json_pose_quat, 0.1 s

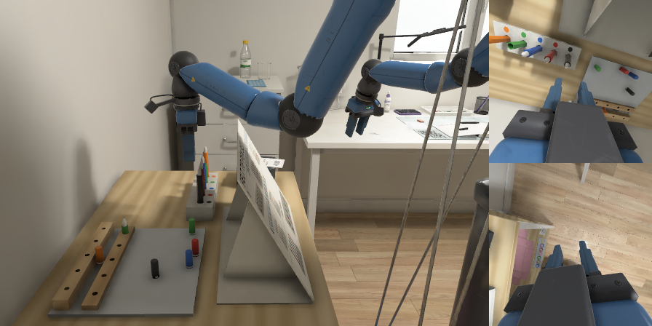R 657 81 952, 30 9 -95, 43 -90 5, 34. L 317 600 987, -1 -2 -100, -100 -10 1, 34. Base. Camera -696 461 1345, 94 0 -35, 0 -100 1
{"right": {"position": [0.657, 0.081, 0.952], "rotation": [0.012, -0.961, -0.223, -0.160], "gripper": 0.034}, "left": {"position": [0.317, 0.600, 0.987], "rotation": [0.008, 0.741, -0.671, 0.004], "gripper": 0.034}, "base": [0.000, 0.000, 0.000]}

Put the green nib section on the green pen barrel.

{"left": {"position": [0.308, 0.615, 0.988], "rotation": [0.014, 0.825, -0.565, 0.003]}}
